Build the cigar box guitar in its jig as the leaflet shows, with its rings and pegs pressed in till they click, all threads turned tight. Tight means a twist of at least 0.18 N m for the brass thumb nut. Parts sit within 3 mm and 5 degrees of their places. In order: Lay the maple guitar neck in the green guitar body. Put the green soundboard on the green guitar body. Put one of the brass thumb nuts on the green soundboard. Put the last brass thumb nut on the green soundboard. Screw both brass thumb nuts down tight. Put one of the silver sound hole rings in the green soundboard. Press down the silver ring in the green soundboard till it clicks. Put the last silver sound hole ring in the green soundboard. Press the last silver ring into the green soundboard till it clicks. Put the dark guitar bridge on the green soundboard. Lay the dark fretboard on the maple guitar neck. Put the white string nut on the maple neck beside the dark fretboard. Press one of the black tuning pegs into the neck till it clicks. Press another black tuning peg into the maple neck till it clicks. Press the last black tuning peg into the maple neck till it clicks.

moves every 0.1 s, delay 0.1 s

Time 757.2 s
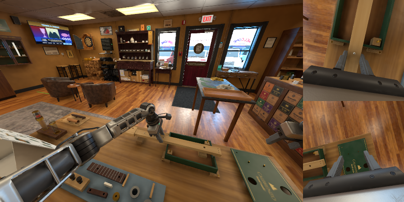C526 R628585323514591540595500467060e628543229 L514615358538593503470516406035e442571306

L500498500
hold
L500499500
L500502500
L500504500
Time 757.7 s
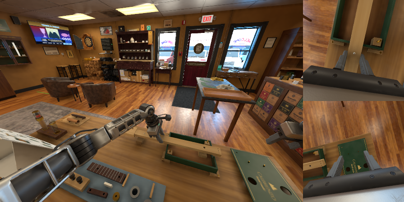C526 R628585323514591540595500467060e628543229 L514615358539592505470517406035e441572306

L500504499500501500500
L500501498500502500500
L500501498497502501500
L499502499494502503500
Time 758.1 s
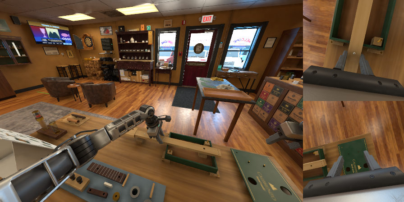C526 R628585323514591540595500467060e628543229 L515617358539592505470517406035e441572306

L500503500492501503500
L500503500492501504500
L500504500493501503500
L500505500495501502500
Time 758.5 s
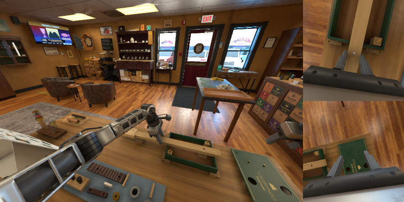C526 R628585323514591540595500467060e628543229 L515618358536593494469506405035e447570307

L500505500497500502500
L500505500
L500505500
L500505500
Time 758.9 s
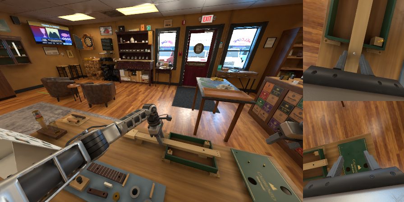C526 R628585323514591540595500467060e628543229 L515621358533594489469500405035e451568308

hold
hold
L500500500
hold
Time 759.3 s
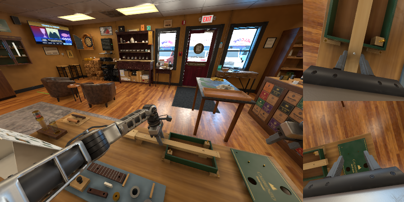C526 R628585323514591540595500467060e628543230 L515621358533594489469500405035e451568308

hold
hold
L500499500
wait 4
L500500500500500500515
hold
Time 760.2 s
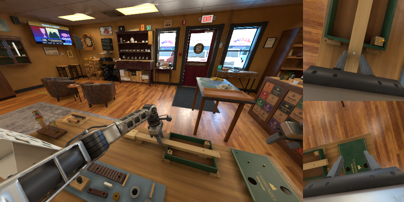C526 R628585323514591540595500467060e628543229 L515621358533594490469500405035e451568308

hold
hold
R498508500500500500509 L499495500
R495524499 L496484501
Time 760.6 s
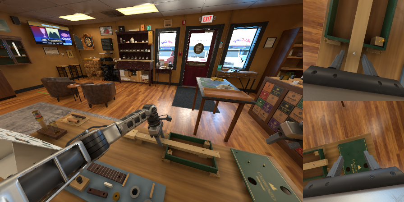C526 R628585323514591540595500467060e628543229 L515621358533594490469500405050e451568308

R493539498500499500521 L488475500500496500500
R492549499 L476474496499490502500
R492549502500499500500 L463481491499483503500
R496542506 L453490488499476505500
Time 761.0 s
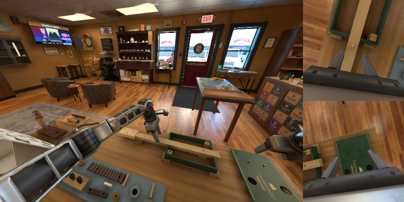C526 R625603323513591540595500468081e627546229 L507611357532594493479500402050e444567309

R500529507 L446497485498472506500
R501514504 L445498483498470506500
L444498483499470506500e453507478
L444498483499471506500
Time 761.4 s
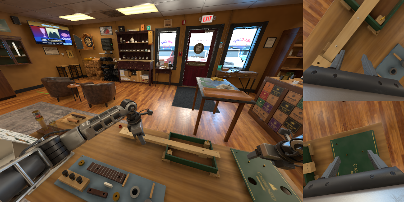C526 R625613325513591540595500469081e626550232 L485609351525597504520499402050e421570303

L444498483498471506500
L444498483497470505500
L444498482496470505500
L444498481495471504500
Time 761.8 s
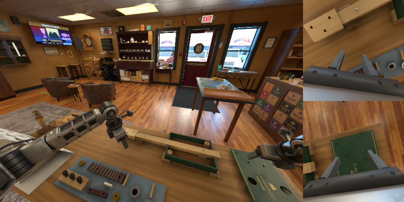C526 R625613325513591540595500469081e626550232 L461609343515598510560499420050e402570292

L445498482494471503500
L445498482494471503500
L445498481494471503500
L445498481494470503500
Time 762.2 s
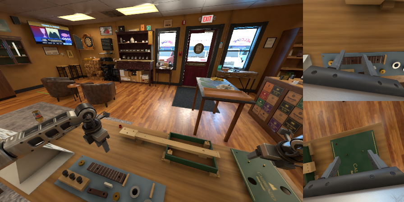C526 R625613325513591540595500469081e627550232 L437608335506600507588498453050e388564280

L448497482494472503500
L454498484495475503500
L466499488497482502500
L483499494498491501500
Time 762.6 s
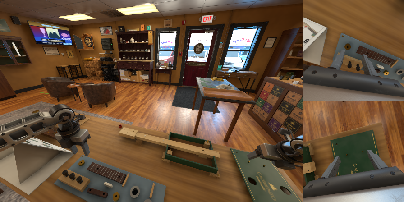C526 R625613325513591540595500469081e627550232 L416607328501600501600500490050e377553268

hold
L500500500
hold
R501504501
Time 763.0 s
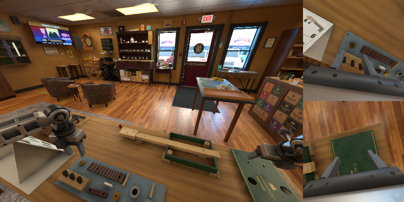C526 R625613325513591540595500469081e626550232 L413606327500600500600500495050e376551266

R502513503
R503520504500499500500
R503521506
R502517507
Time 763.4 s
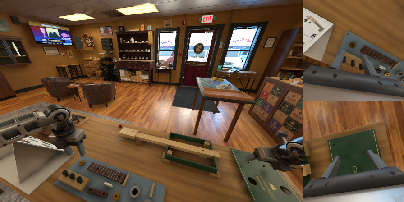C526 R626619326513591540595500469081e626552234 L413606327500600499600500495050e376551266

R502511505
R501505502
hold
R500500500
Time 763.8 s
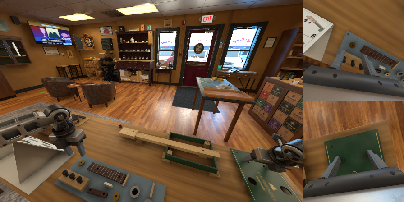C526 R626623328513591540595500469081e625554236 L413606327500600499600500495050e376551266

R500500500500500500489
hold
hold
hold
R500500500500500500460
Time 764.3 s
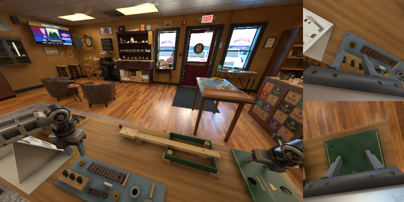C526 R626623328513591540595500469070e625554236 L413606327500600500600500495050e376551266

R500500500501500500460
R500500500500500500490
R500500500500500500490
R500500501500500500490
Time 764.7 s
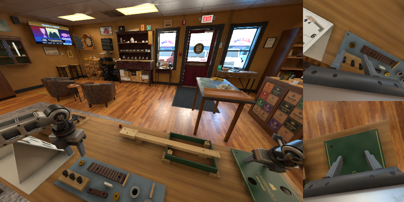C526 R626623328513591540595500469065e625554236 L413606327500600500600500495050e376551266

hold
hold
R500500500
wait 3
R500485500
R499469500
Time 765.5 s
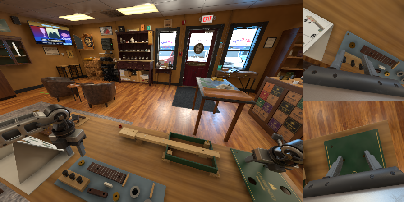C526 R626623328513591540595500469065e625554236 L413606327500600499600500495050e376551266

R495459502500501500500
R488461503500503500500
R481471505500511500500
R476483507500520500500e496497518
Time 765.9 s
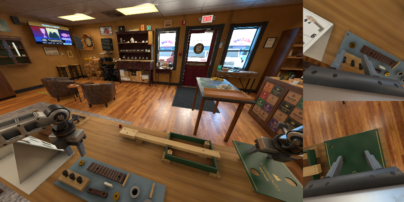C526 R623607329515590540594500466065e626550235 L413606327500600499600500495050e376551266

R470492509500524500500
R465497510500524500500
R462500510500525501500
R462500510500525501500
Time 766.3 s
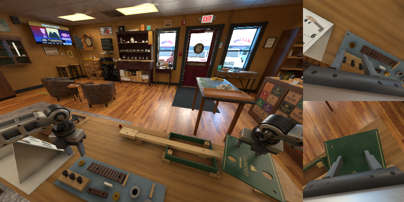C526 R610604332527590533577500436065e623551245 L413606327500600499600500495050e376551266

R462500510500525500500
R462500509499524500500
R462500509500524500500
R462500509500525500500
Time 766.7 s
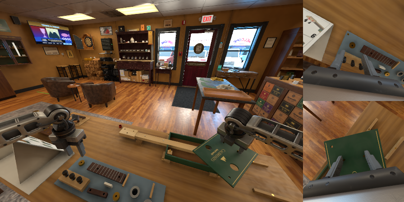C526 R593604336537591521549500413065e613555262 L413606327500600500600500495050e376551266

R461500509500525501500
R460499509500524501500e463498533
R460499509500524500500e463489531
R461500509500525500500e461486529
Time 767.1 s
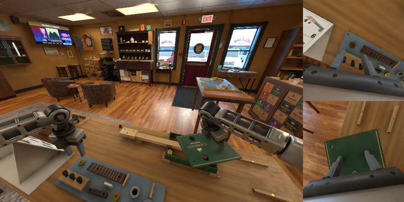C526 R577604340542591506514500401065e598557277 L413606327500600500600500495050e376551266

R461500509500525501500e458487526
R462501509501524501500e456490523
R468506507501519500500
R477512505500513500500
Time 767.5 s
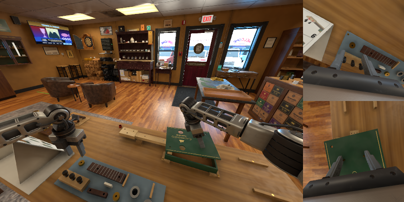C526 R560604344541591491478500402065e580551288 L413606327500600500600500495050e376551266

R489510502500507500500
R497504501
hold
hold
R509501497
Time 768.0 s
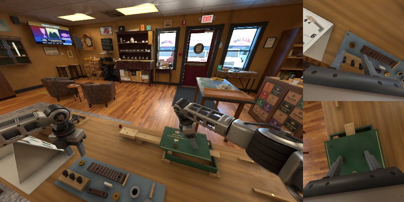C526 R556607345541590487470500405065e571553291 L413606327500600500600500495050e376551266

R518503493
R521506492
R516508494500501500500
R508505497
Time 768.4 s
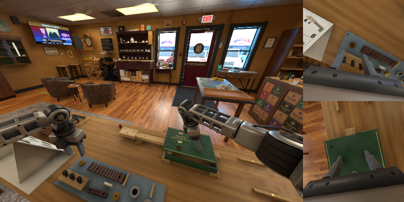C526 R562609343540591487470500405065e577554289 L413606327500600500600500495050e376551266

hold
hold
R500500500
R501501500
R501503500500499500500
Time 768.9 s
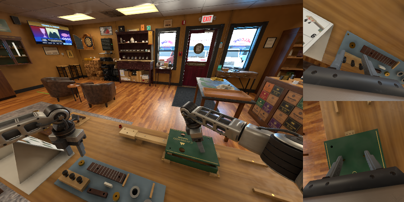C526 R564610342541590487469500405065e579554288 L413606327500600499600500495050e376551266

R500505500
R499506500
R500505500
R500505500
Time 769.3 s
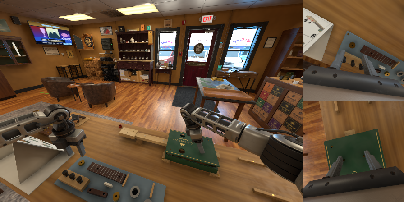C526 R564612342541590487470500405065e579555288 L413606327500600499600500495050e376551266

R500506500
R500506500
R500505500
R500505500
